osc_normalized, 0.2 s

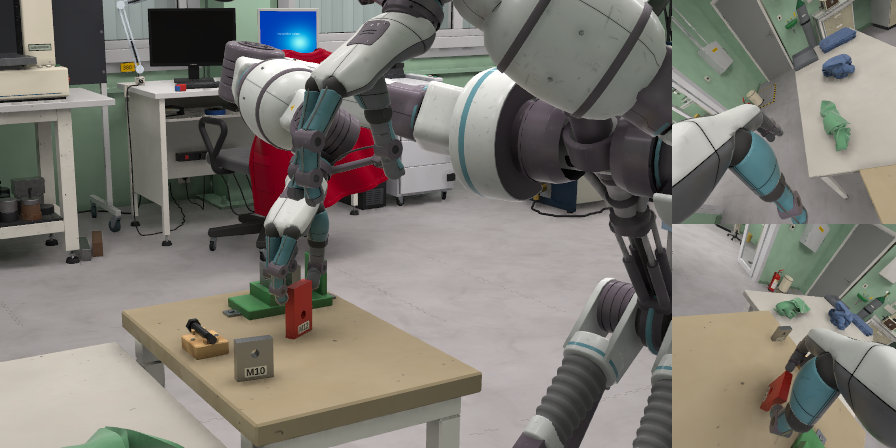R 615 -209 72, 0 0 -100, 98 20 0, 40, tips 22 17 148, 21 100 149, 8 54 92. L 860 109 319, 0 0 -100, -100 0 0, 119, tips 22 14 152, 30 -130 154, 6 -130 154. Camera 1656 807 524, -72 -65 -24, -67 74 0

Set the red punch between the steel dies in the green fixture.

[0.000, 0.000, -0.067, 0.000, 0.000, 0.000, 0.35, 0.000, 0.000, 0.000, 0.004, -0.007, -0.012, 0.000, 0.000, 0.000, 0.000, -0.001, 0.000, 0.000, 0.000, 0.000, -1.00, 0.000, 0.000, 0.000, 0.000, 0.000, 0.000, 0.000, 0.000, 0.000]
